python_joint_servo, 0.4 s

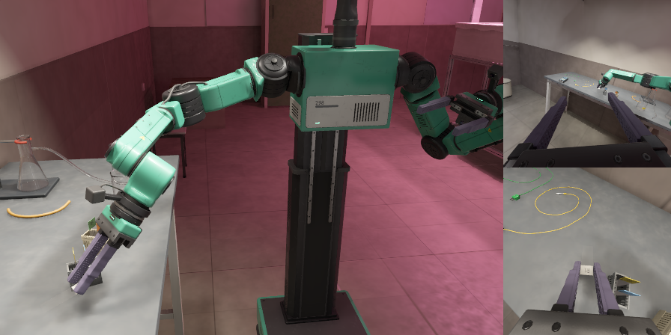R joints 49 71 -50 61 -138 57 54, 514 -616 58, 34 -60 -72, -84 -54 6, 24. L joints -13 30 23 130 -70 68 -37, 370 109 292, 42 -90 -7, -86 -42 30, 80. Torso joints 783. Camera 1136 -383 510, -92 11 -37, 12 99 0
right.servo_j([0.853, 1.235, -0.866, 1.058, -2.409, 0.999, 0.943])
right.gripper.move(0.024)
left.servo_j([-0.235, 0.525, 0.404, 2.261, -1.226, 1.188, -0.637])
left.gripper.move(0.080)
torso.move(0.783)

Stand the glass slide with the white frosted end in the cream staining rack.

right.servo_j([0.948, 1.249, -0.850, 1.021, -2.297, 1.109, 0.503])
right.gripper.move(0.022)
